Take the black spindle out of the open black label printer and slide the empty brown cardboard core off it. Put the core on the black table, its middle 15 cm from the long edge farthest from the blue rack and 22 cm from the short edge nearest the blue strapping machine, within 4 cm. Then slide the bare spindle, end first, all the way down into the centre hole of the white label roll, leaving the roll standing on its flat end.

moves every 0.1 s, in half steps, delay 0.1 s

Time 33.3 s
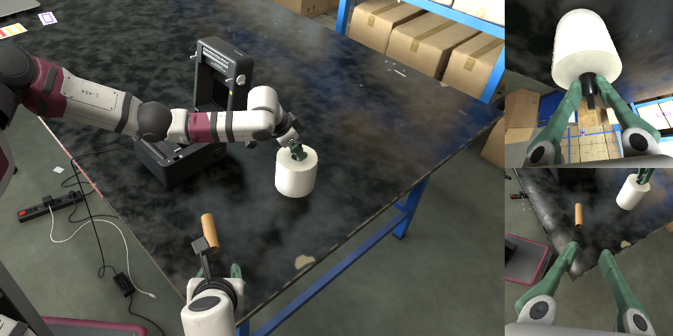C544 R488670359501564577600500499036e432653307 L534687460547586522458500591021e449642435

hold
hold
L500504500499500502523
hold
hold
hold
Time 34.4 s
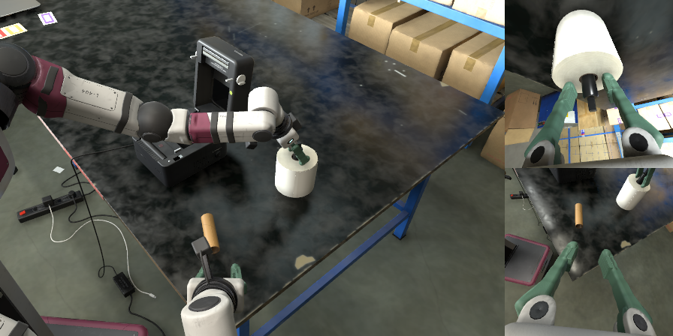C544 R488670359501564577600500499036e432653307 L534687460546586522458500591044e449642435

L495488497
L488478496
L481464493
L471454487
L460450482
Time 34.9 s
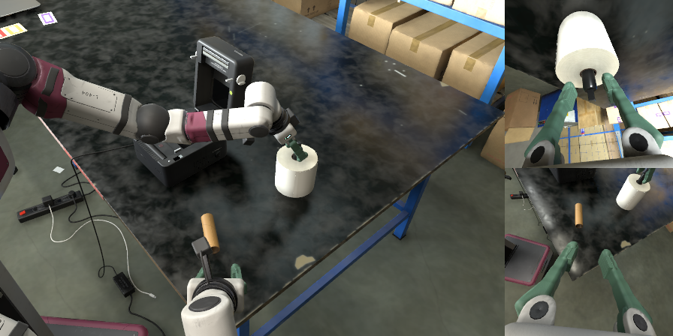C544 R488670359501564577600500499036e432653307 L531681459547586522458500591044e445647437

L454452481
L453458478
L460468482
L472478488
L484488492
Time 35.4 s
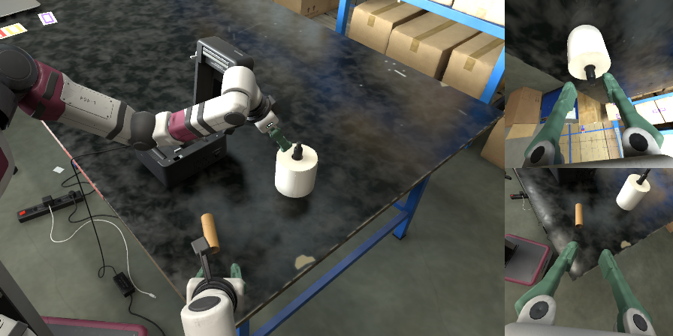C544 R488670359501564577600500499036e432653307 L519669454547586522458500591044e441652439

hold
hold
hold
hold
hold
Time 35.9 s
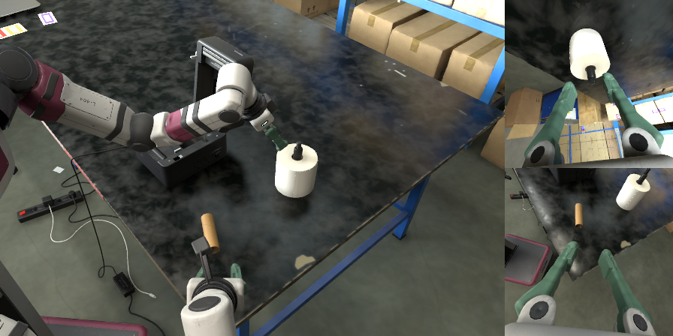C544 R488670359501564577600500499036e432653307 L518668453546586522458500591044e441653439

hold
hold
hold
hold
hold
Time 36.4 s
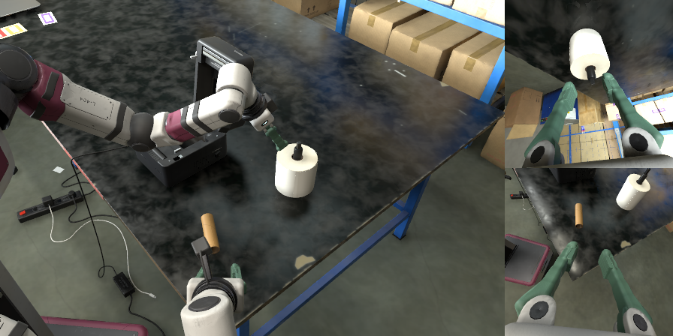C544 R488670359501564577600500499036e432653307 L518668453546586522458500591044e441653439

done
